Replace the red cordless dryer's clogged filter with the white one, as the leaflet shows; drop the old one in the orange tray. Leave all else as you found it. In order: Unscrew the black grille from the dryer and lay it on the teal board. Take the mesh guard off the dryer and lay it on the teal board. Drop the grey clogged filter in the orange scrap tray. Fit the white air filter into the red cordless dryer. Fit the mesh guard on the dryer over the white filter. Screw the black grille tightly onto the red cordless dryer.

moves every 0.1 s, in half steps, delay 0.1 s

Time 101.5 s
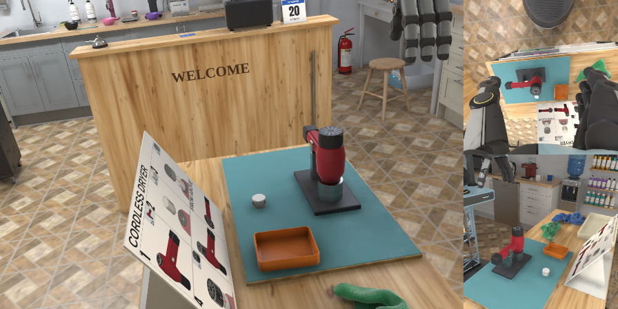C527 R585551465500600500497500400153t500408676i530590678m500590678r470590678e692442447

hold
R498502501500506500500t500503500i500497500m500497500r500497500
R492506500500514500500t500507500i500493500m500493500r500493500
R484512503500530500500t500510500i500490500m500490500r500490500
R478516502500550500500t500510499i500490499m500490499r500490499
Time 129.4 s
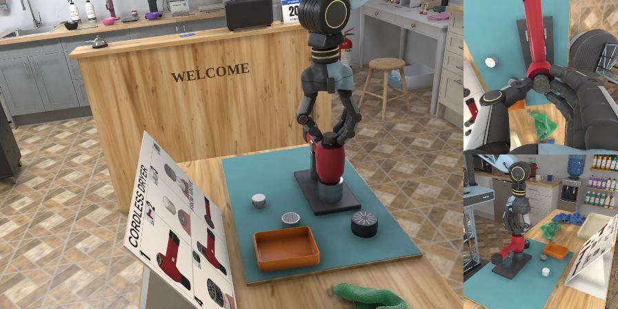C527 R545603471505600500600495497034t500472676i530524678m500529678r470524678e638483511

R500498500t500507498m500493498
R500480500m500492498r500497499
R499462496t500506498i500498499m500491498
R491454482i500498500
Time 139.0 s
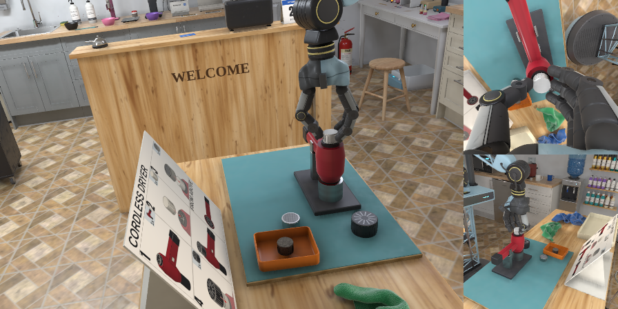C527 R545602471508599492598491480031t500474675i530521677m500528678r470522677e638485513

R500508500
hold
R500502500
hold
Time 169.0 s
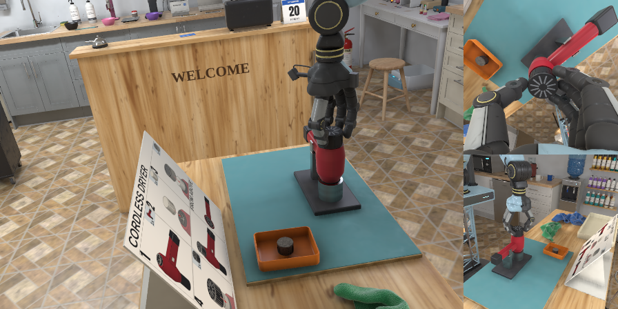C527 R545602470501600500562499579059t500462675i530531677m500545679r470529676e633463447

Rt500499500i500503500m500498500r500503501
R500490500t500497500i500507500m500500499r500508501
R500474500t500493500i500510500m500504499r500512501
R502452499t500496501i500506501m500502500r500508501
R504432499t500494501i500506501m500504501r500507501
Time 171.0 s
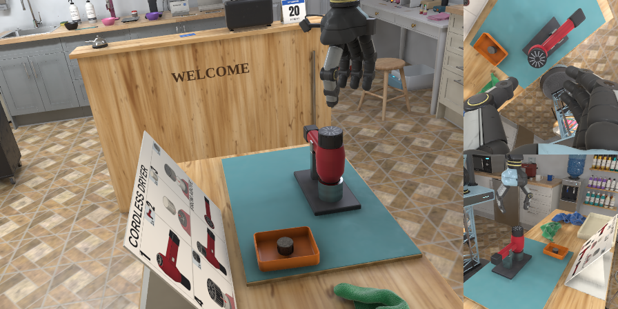C527 R552575468501600500562499579091t500443676i530555678m500556678r470555678e652453446

done
